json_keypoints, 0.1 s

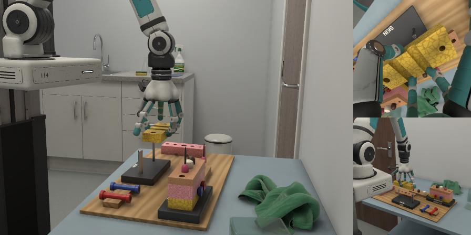R 440 131 923, 0 0 -100, 98 20 0, 55, tips 0 -37 147, 110 -36 130, 20 29 148, -20 29 148, -110 -36 130. Camera 960 -821 1170, -43 88 -19, 90 45 2
{"arm": {"points": [440.0, 130.4, 1043.2, 403.1, 123.2, 923.1, 477.0, 138.7, 923.2], "thumb": [0.0, -37.4, 146.9], "index": [109.8, -35.9, 130.5], "middle": [19.7, 28.7, 147.9], "ring": [-19.7, 28.8, 147.9], "little": [-109.8, -35.9, 130.5]}}

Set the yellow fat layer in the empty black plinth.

{"arm": {"points": [422.9, 102.6, 1036.4, 392.8, 96.1, 916.5, 452.3, 108.5, 916.3], "thumb": [0.0, -17.3, 138.5], "index": [111.4, -36.5, 128.9], "middle": [12.8, 14.5, 142.2], "ring": [-12.8, 14.5, 142.2], "little": [-111.4, -36.5, 128.9]}}
